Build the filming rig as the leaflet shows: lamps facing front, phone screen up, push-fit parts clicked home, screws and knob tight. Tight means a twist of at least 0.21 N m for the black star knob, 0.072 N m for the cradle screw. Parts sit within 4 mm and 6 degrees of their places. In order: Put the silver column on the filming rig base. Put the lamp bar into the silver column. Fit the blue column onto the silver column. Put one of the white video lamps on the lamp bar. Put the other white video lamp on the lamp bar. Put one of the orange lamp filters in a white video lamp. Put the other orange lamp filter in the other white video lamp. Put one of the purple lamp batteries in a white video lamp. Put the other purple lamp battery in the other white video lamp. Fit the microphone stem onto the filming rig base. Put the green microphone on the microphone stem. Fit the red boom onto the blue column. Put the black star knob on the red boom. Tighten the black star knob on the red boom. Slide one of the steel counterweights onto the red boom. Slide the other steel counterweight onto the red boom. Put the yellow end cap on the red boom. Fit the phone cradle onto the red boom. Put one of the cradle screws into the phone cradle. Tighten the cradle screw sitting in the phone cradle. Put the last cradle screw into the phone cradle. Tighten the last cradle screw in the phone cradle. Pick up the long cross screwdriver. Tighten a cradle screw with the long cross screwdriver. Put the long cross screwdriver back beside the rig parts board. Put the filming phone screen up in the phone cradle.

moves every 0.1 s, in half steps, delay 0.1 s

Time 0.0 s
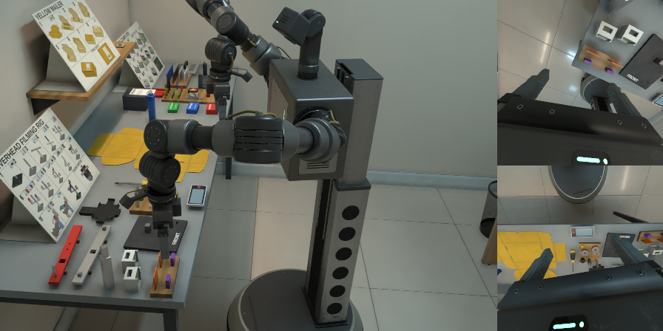C530 R485669617500600500516500401110e468588677 L456702498500600500484500599110e511616476

hold
R498502504500502500500
R492506509500506500500
R480512523500516500500
R468520536500524500500
R452528555500536500500
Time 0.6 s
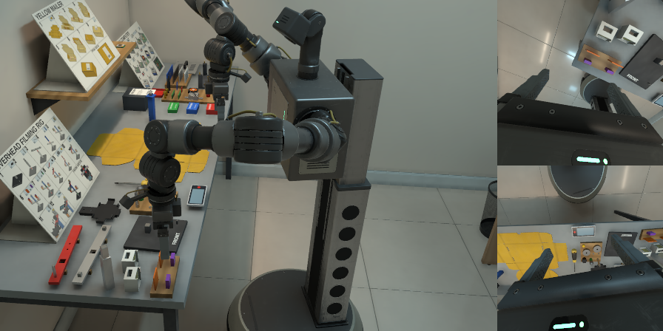C530 R483671620500600500509500400110e466590681 L456702497500600500484500599110e511616476

R441538570500546500500e488522571
R429544580500554500500e496520583
R423548588500560500500e494530587
R423546588500560500500e491538584
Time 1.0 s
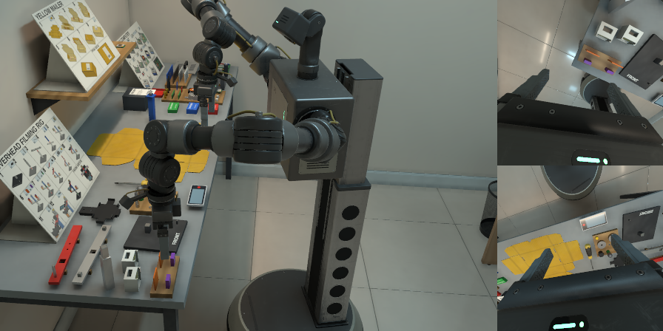C530 R471679633500600500478500402110e464595696 L455702498500600500484500599110e511616476

R426546586500558500500e500530577
R435540575501552502500e505524564
R446534563501542502500e504524550
R461524544501530502500
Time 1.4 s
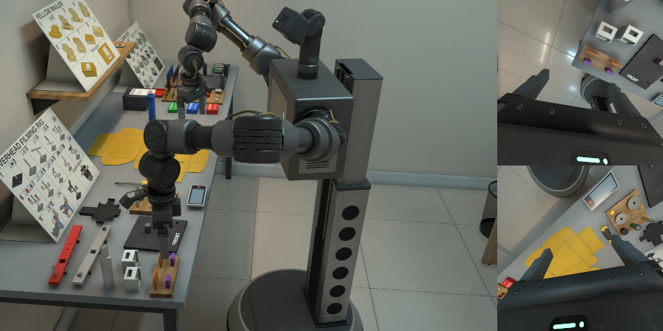C530 R457687649501600500444500417110e464601710 L455702498500600500484500599110e511616476

R474516528501520502500
R485508516501512502500
R491504508500506500500
R495502504500504500500
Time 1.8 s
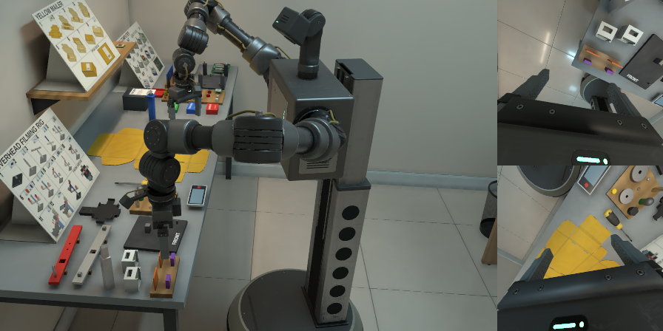C530 R453690654500600500434500425110e463603713 L455702498500600500484500599110e511616476

hold
hold
hold
B505500500
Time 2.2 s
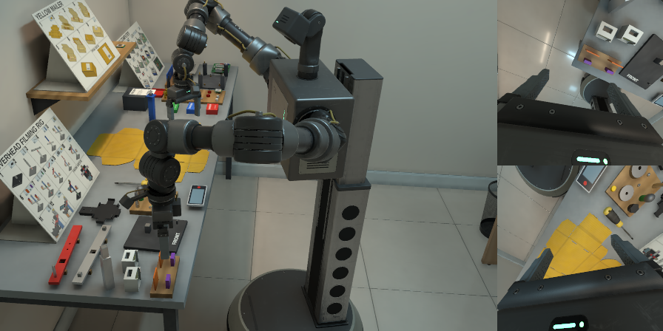C530 R452690655500600500432500426110e463604713 L455702498500600500484500599110e511616476

B516500500
B532500500
R492504499 B546500500
B555500500
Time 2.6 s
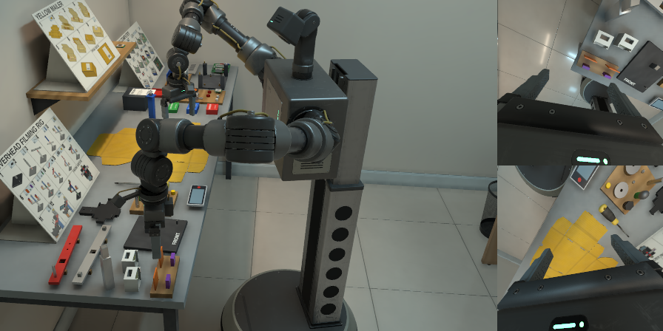C530 R442690653500600500433500426110e452604711 L445702496500600500484500599110e499616475

B558500500
B554500500
B545500500
B532500500
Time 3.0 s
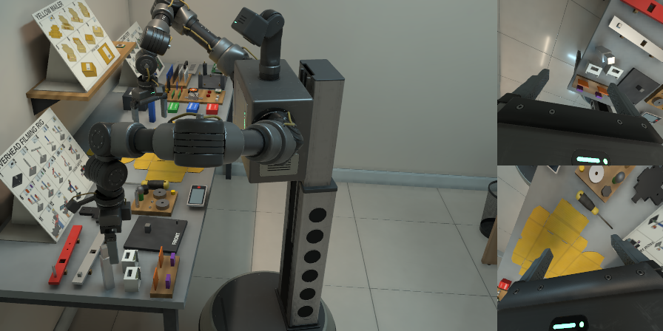C530 R418691649501600500433501426110e430604708 L422703492500600500484500599110e478616471

B517500500
hold
hold
hold
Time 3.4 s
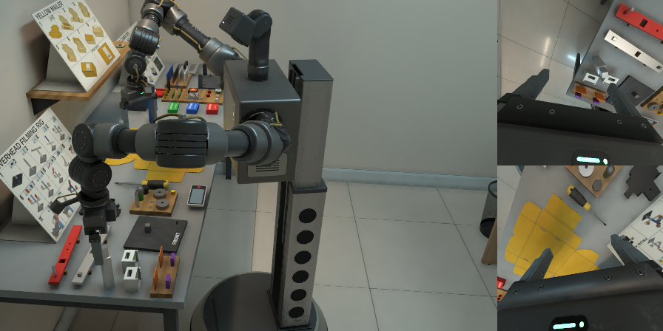C530 R415690649501600500433501426110e426604707 L418702492500600500484500599110e473616470

hold
hold
hold
hold
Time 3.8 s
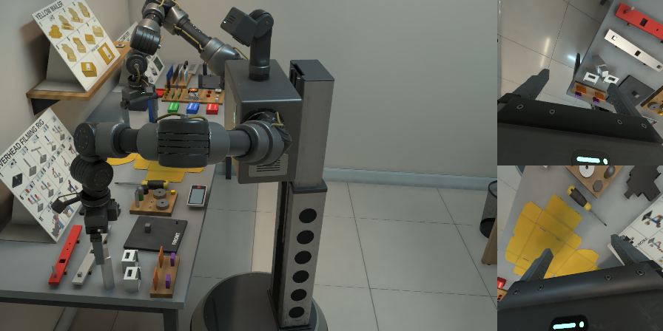C530 R415690649501600500433501426110e426604707 L418702492500600500484500599110e473616470

hold
hold
hold
L498502504500508500460
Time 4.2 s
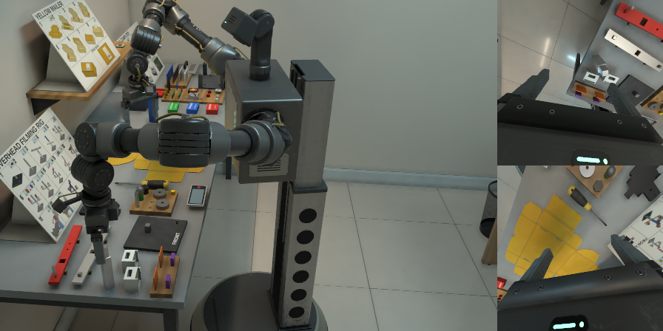C530 R415690649500600500433500426110e426604707 L418702492500600500484500599110e473616470

L498502507500516500460
L498502515500532500460
L493504522500546500460
L491508529500562500460
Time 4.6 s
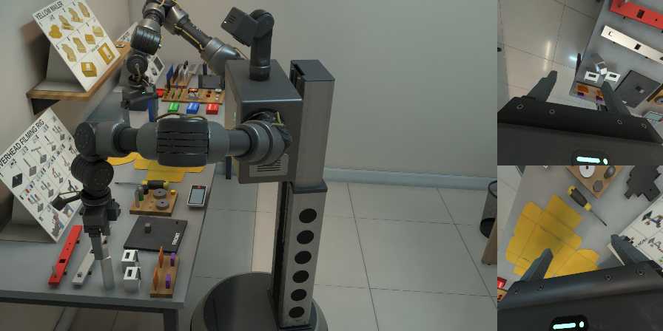C530 R415690649500600500433500426110e426604707 L418703494500600500503500600069e472616472

L489508530500572500465e482490519
L489508533500576500500e480488520
L491506532500576500500e480488520
L491508532500574500500e479504513
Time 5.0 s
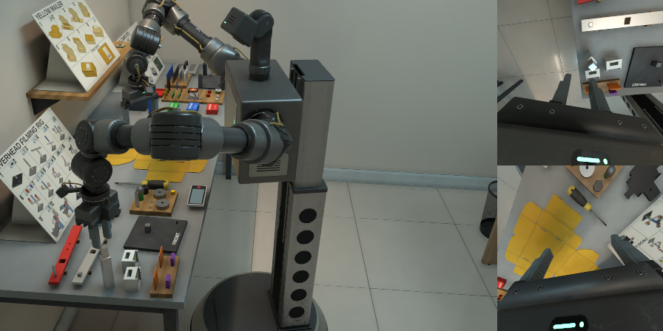C530 R415690649500600500433500426110e426604707 L415704500500600500550500587034e468614475

L491510529500570500500e481514509
L491518526500558500500
L494522518500544500500
L498520513500526500500
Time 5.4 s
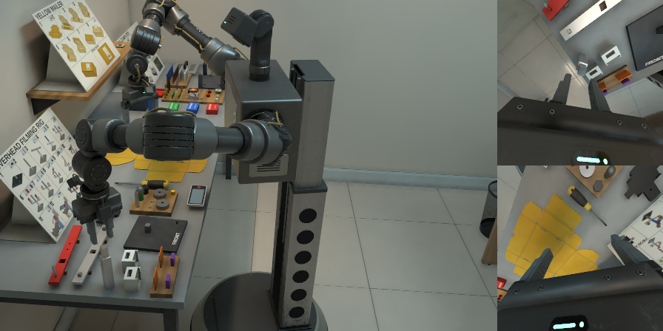C530 R415690649500600500433501426110e426604707 L414707505500600500580500560034e464616477

L500514506
hold
L500502500
hold
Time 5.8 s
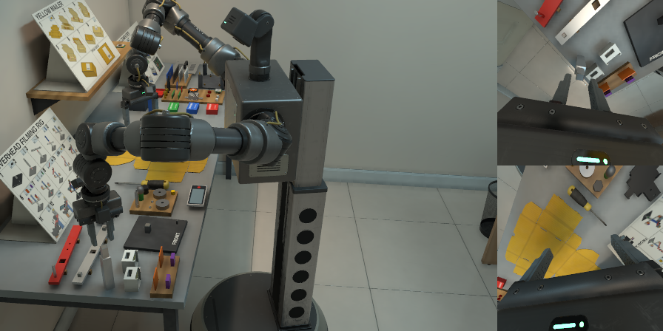C530 R415690649500600500433500426110e426604707 L414709506500600500583500556034e463617477

hold
L500500500
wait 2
L502506499
L502514499
L502528499501500502500
L502540499
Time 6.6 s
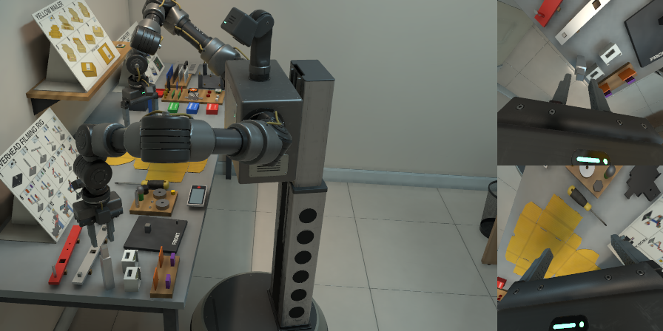C530 R415690649500600500433500426110e426604707 L414711506500600500583500556034e463619477

L502544499e491540489
L501542502e489540491
L500532500
L500522500
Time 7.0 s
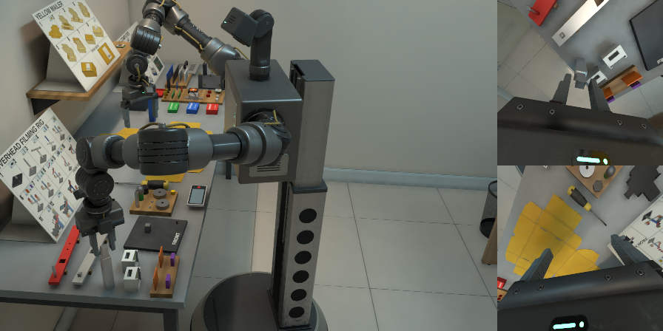C530 R415690649500600500433500426110e426604707 L414719506500600500583500556034e461626475

L500510500
hold
hold
L500500500500500500466
hold
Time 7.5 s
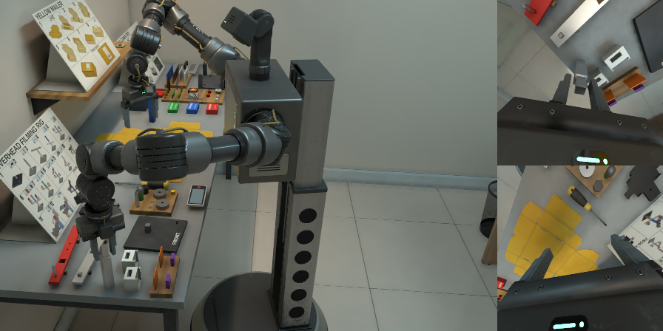C530 R415690649500600500433500426110e426604707 L414721506500600500583500556034e461627475

hold
hold
hold
hold
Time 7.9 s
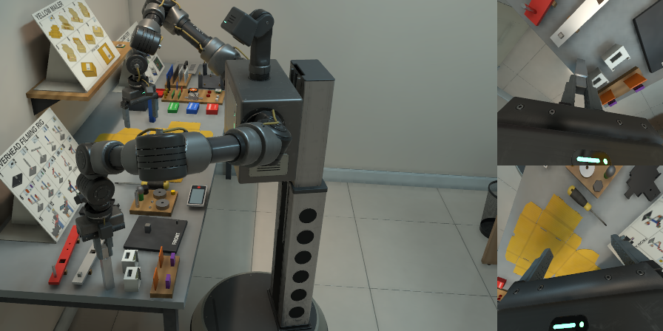C530 R415690649500600500433500426110e426604707 L414721506500600500583500556016e461627475

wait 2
L501490502
L501478504500502500500
L500460521500510500500
L499446541500520500500
L498434571500532500500
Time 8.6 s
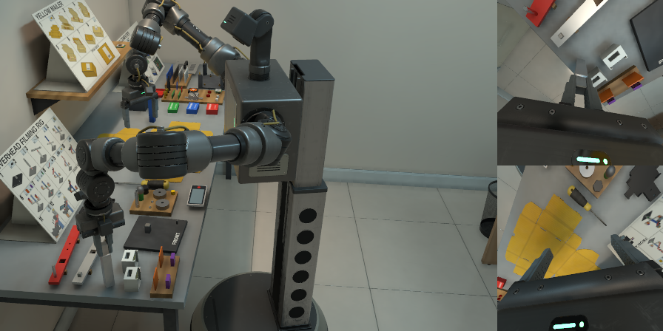C530 R415690649500600500433501426110e426604707 L414716508500600500585500553016e461623476

L503432595500540500500
L513444616500542500500e469452559
L524462628500540500500e463456570
L533482633499540498500
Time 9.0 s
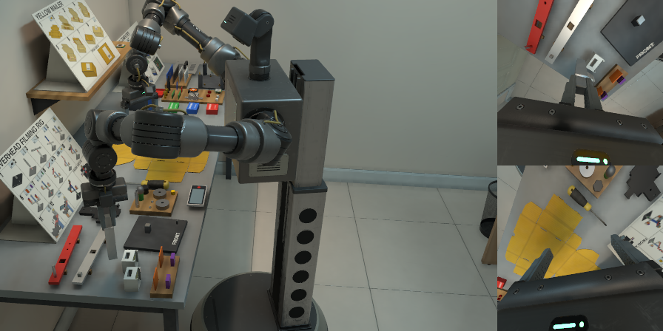C530 R415690649501600500433501426110e426604707 L415705527499600500596500530016e455614487

L536494630500542500500
L534502619502542499500
L530504604502540499500
L523510578502532499500
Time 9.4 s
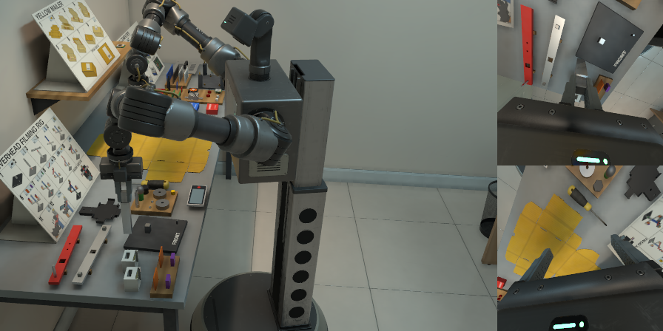C530 R415690649500600500433500426110e426604707 L422704551500600500600500502016e447611502

L518516554500524500500e476500542
L510516526e486504523
L504512510e492504512
Le497506500
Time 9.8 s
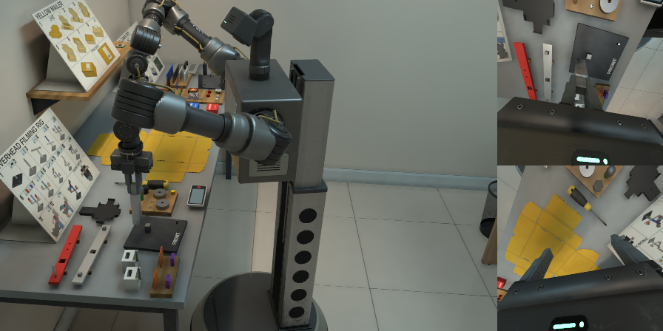C530 R415690649500600500433500426110e426604707 L425707561500600500599500488016e443612508

L500502500
hold
hold
hold
hold
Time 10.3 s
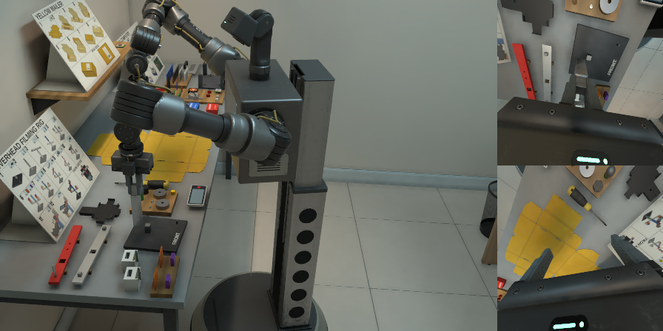C530 R415690649500600500433500426110e426604707 L425707561500600500599500489016e443612508

hold
L507502502
L517504507
L527508513
L534508518502500499500
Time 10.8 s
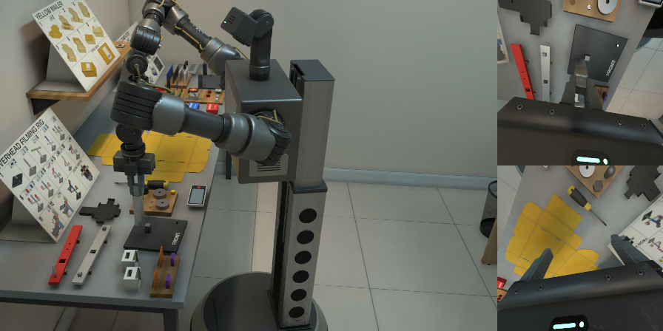C530 R415690649500600500433500426110e426604707 L427708562500600500599500489016e442613508

L527512516
L515512508
L505512503
L503510500
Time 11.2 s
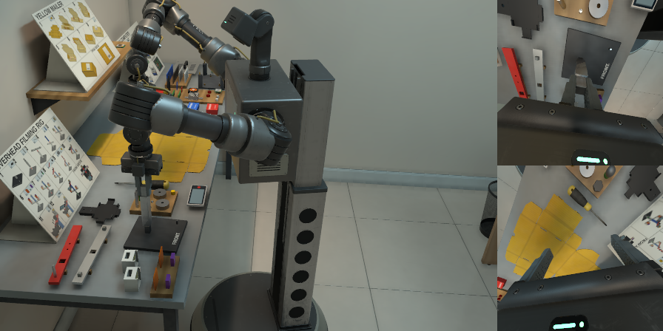C530 R415690649500600500433500426110e426604707 L431711564500600500599500489016e441614509

L500508500
L500506500
L500504500
hold
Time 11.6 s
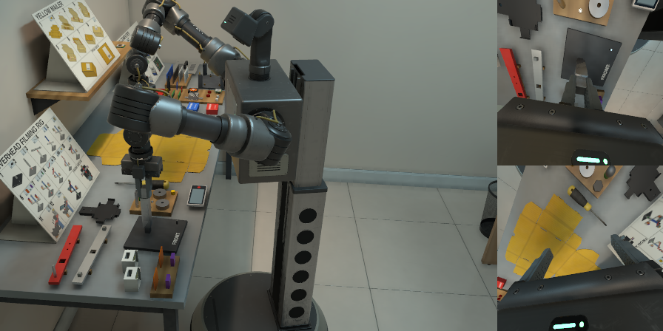C530 R415690649500600500433500426110e426604707 L431712564500600500599500489016e440615509

hold
hold
L502506499
L502516499e497506503
L500526500
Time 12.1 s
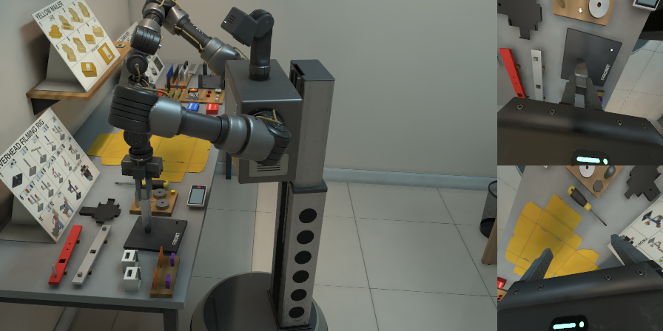C530 R415690649500600500433500426110e426604707 L431713564500600501599500489016e440616509

L500528500
L500526500
L500522500
L500518500
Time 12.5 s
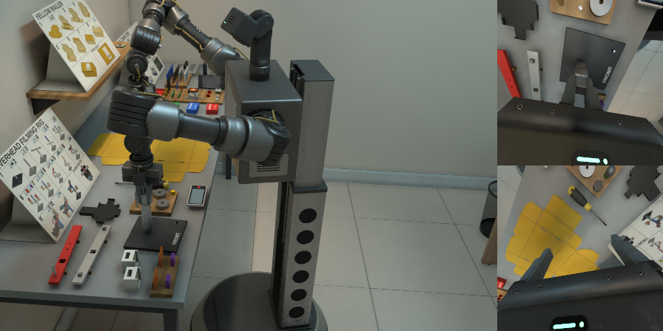C530 R415690649500600500433500426110e426604707 L431718564500600500599500489016e438619510

L500520500
hold
hold
hold
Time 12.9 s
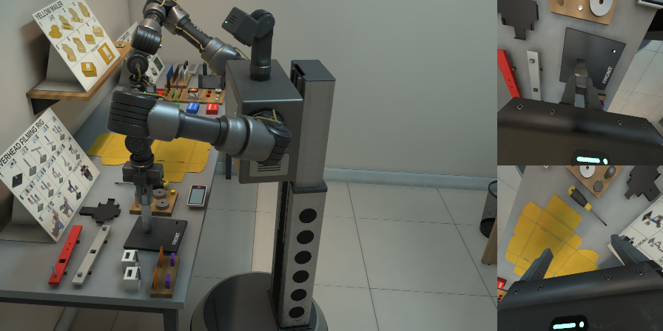C530 R415690649500600500433500426110e426604707 L431718564500600500599500489016e438619510

hold
L500514500
L500508500
L500502500
L500496500
L500494500
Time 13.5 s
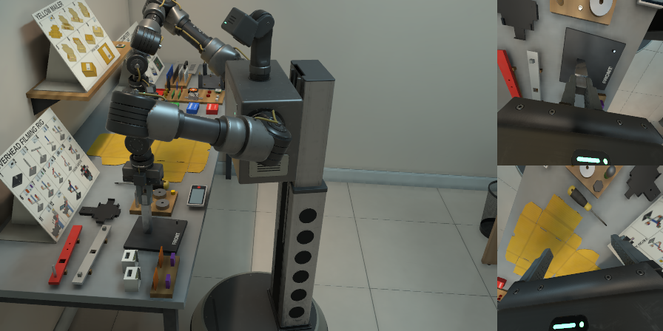C530 R415690649500600500433500426110e426604707 L431718564500600500599500489016e438619510

hold
hold
L500496500
L500500500500500500515
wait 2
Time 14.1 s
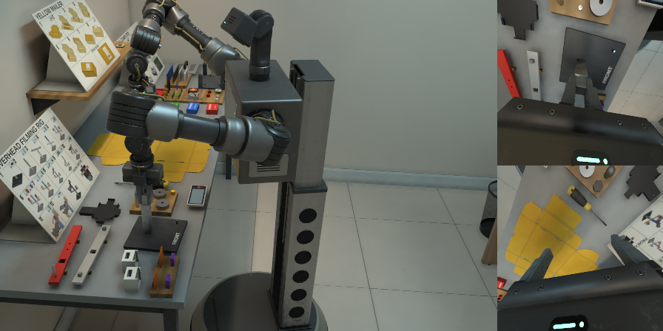C530 R415690649500600500432500426110e426604707 L431718564500600500599500489016e438619510

hold
hold
hold
L502490499
L500478500
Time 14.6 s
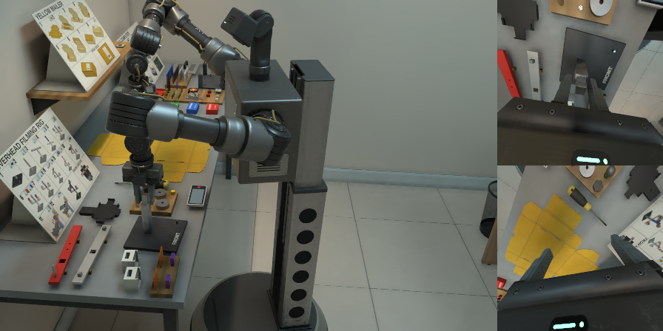C530 R415690649500600500433500426110e426604707 L431718564500600501599500489031e439619510

L500458500
L499446498
L488452489
L476474478500498500515e517478486
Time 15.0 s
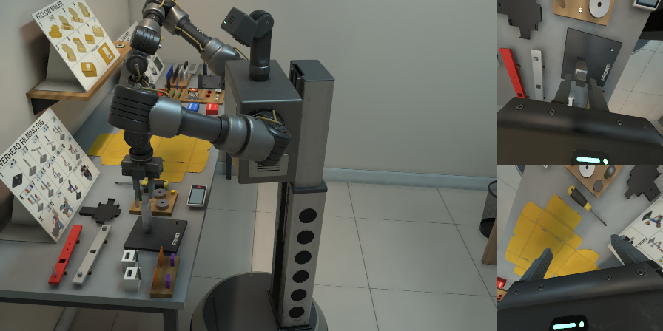C530 R415690649500600500433500426110e426604707 L431710564500600501599500489031e442613508

L456504464500496500500
L440530452
L423552442500498500500
L414566434
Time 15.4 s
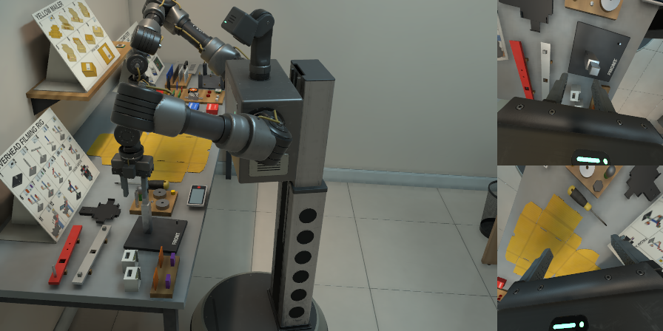C530 R415690649500600500433500426110e426604707 L422711556500600501600500490046e442617504

L410574430
L410576430e483556493
L416570437498498501500
L426564445
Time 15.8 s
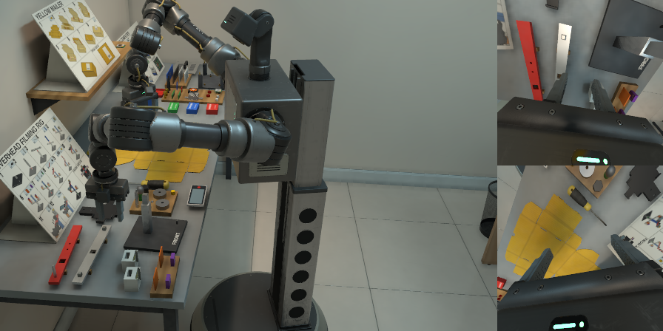C530 R415690649500600500433500426110e426604707 L405725543501600501600499491046e439628502

L449554462
L469544477
L486530491500500503500
L496518498
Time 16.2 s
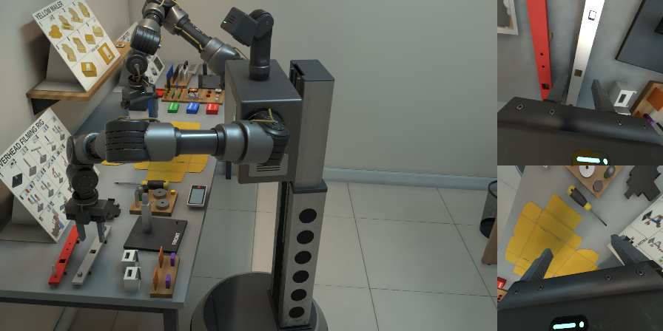C530 R415690649500600500433500426110e426604707 L395735536501600500600499492046e437635503

hold
L500502500
hold
hold
hold
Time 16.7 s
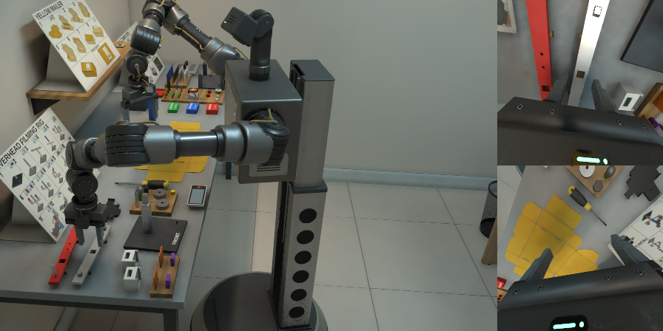C530 R415690649500600500433500426110e426604707 L395737536500600500600500492046e437636503

L500508500
L502520499
L502536499
L502544499
L500540500
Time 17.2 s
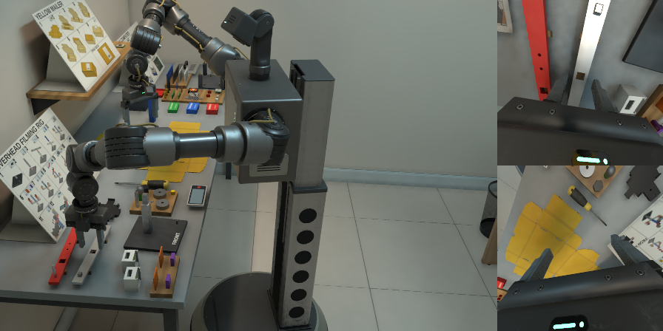C530 R415690649500600500433500426110e426604707 L395741536500600500600500492046e436640503

L501530502
L501514502
hold
L500500500
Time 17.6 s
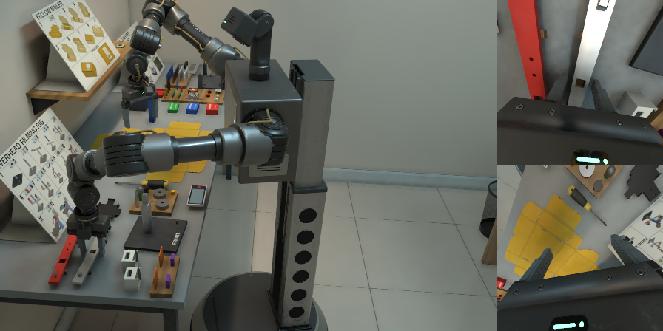C530 R415690649500600500433500426110e426604707 L395746536500600500600500492046e435643503

L500500500500498500460
L500500500500500500460
L500500500500500500460
L500500500500500500461
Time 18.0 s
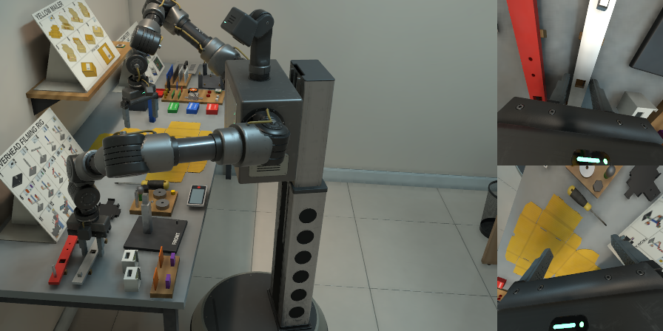C530 R415690649500600500433500426110e426604707 L395746536500600500600500492028e435643503

hold
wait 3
L500490500
L503478503e503478500
L511458512
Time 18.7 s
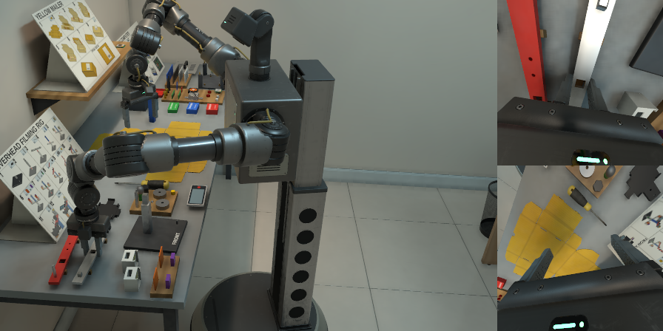C530 R415690649500600500433500426110e426604707 L395746536500600500600500492028e436641503

L522442526
L535422544500502500500
L549412556
L558404566500504500500e512430514
